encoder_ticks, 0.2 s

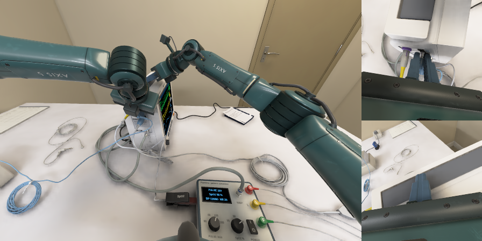R joints 94 1 -69 52 -74 52 -28, 612 159 276, 27 84 -48, 95 -30 0, 0. L joints 127 36 -108 118 -99 88 71, 474 160 206, 58 23 -78, -3 -95 -31, 10. Torso joints 226. Base. Camera 115 4 422, 83 4 -56, 5 -100 0
3119,2065,1260,2637,1204,2644,1735,0,3490,2457,822,3389,917,3046,2858,10,226,0,0,2048

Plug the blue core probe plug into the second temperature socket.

3114,2053,1252,2615,1203,2658,1727,0,3487,2457,820,3383,908,3042,2855,0,225,0,0,2048
